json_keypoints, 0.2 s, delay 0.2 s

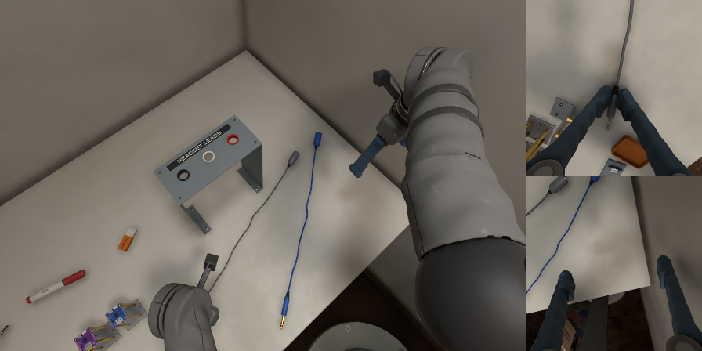R 449 -512 182, 0 0 -100, -47 -88 0, 124. L 668 -46 17, 9 -1 -100, -99 5 -9, 11. Camera 536 -119 785, 18 -34 -92, -89 -46 0
{"right": {"points": [448.8, -511.6, 302.1, 482.9, -448.2, 182.0, 414.8, -575.1, 182.1]}, "left": {"points": [657.3, -45.5, 136.2, 652.5, -45.5, 15.3, 683.0, -47.1, 18.0]}}

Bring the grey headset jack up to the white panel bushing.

{"right": {"points": [448.8, -511.5, 302.1, 482.8, -448.1, 182.1, 414.7, -574.9, 182.1]}, "left": {"points": [655.0, -47.4, 200.4, 657.7, -53.0, 80.1, 677.8, -53.6, 82.3]}}
